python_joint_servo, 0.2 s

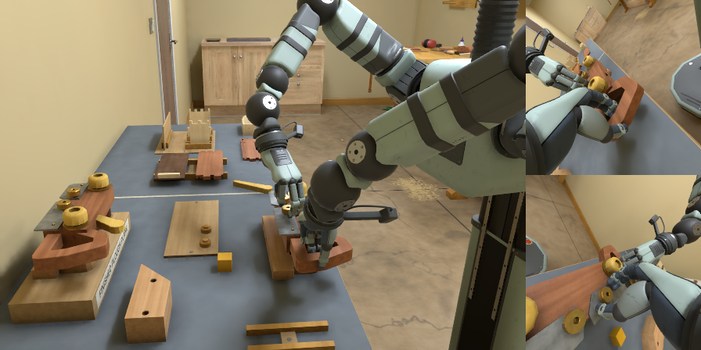R joints 134 14 27 106 -11 -33 -85, 435 -26 967, 1 1 -100, -18 98 1, 35, tips 13 16 104, 20 63 105, 5 63 105, -8 34 55. L joints 131 35 29 114 9 -30 -101, 419 117 936, 0 0 -100, 9 100 0, 18, tips 12 -24 104, 20 -56 105, 5 -53 105, -8 -36 47. Torso joints 726. Base. Camera 675 746 1357, -22 -90 -37, -97 24 0
right.servo_j([2.332, 0.243, 0.466, 1.848, -0.187, -0.570, -1.479])
right.gripper.move(0.035)
right.move_thumb(0.013, 0.016, 0.104)
right.move_index(0.020, 0.063, 0.105)
right.move_middle(0.005, 0.063, 0.105)
right.move_ring(-0.008, 0.034, 0.055)
left.servo_j([2.290, 0.603, 0.509, 1.988, 0.150, -0.524, -1.764])
left.gripper.move(0.018)
left.move_thumb(0.012, -0.024, 0.104)
left.move_index(0.020, -0.056, 0.105)
left.move_middle(0.005, -0.053, 0.105)
left.move_ring(-0.008, -0.036, 0.047)
torso.move(0.726)
base.move(0.000, 0.000, 0.000)

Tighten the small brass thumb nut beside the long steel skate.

right.servo_j([2.252, 0.126, 0.442, 1.628, -0.300, -0.942, -1.755])
right.move_thumb(0.012, 0.015, 0.104)
right.move_index(0.020, 0.062, 0.105)
left.servo_j([2.291, 0.603, 0.509, 1.989, 0.150, -0.525, -1.764])
left.gripper.move(0.003)
left.move_thumb(0.013, -0.045, 0.097)
left.move_index(0.019, -0.045, 0.102)
left.move_middle(0.004, -0.043, 0.101)
